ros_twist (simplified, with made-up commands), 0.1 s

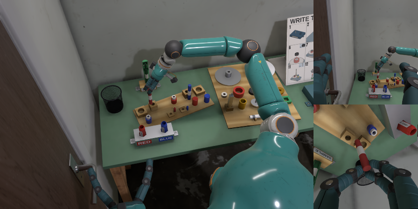R 620 -127 177, 34 35 -87, -35 91 22, 5, tips 0 -12 145, 12 14 147, -12 5 146. L 317 295 428, 77 -63 11, -63 -78 -3, 126, tips 0 75 145, 12 -74 147, -12 -74 147. Base. Camera 11 456 1068, 45 -46 -77, -76 -65 -6

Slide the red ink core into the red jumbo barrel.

right_twist: {linear: {x: -0.096, y: 0.189, z: 0.073}, angular: {x: 0.04, y: 0.03, z: 0.00}}
right_gripper: {position: 0.000}
right_thumb: {thumb_x: 0.000, thumb_y: 0.000, thumb_z: 0.000}
right_index: {index_x: 0.000, index_y: 0.000, index_z: 0.000}
right_middle: {middle_x: 0.000, middle_y: 0.000, middle_z: 0.000}
left_twist: {linear: {x: 0.000, y: 0.000, z: 0.000}, angular: {x: 0.00, y: 0.00, z: 0.00}}
left_gripper: {position: 0.126}
left_thumb: {thumb_x: 0.000, thumb_y: 0.000, thumb_z: 0.000}
left_index: {index_x: 0.000, index_y: 0.000, index_z: 0.000}
left_middle: {middle_x: 0.000, middle_y: 0.000, middle_z: 0.000}
cmd_vel: {linear: {x: 0.000, y: 0.000}, angular: {z: 0.00}}
